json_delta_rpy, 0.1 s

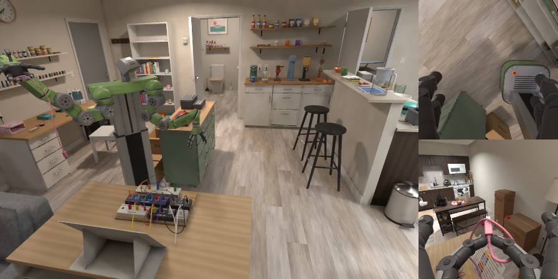R 495 -572 1628, 97 22 -14, 22 -97 0, 126, tips 18 -83 142, 18 82 143, -18 10 145, -18 -8 143. L 363 384 941, 0 0 -100, 0 -100 0, 126, tips 18 74 147, 18 -74 147, -18 -74 147, -18 74 147. Base. Camera 1822 -496 1775, -75 51 -43, 58 81 -4

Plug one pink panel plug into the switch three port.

{}
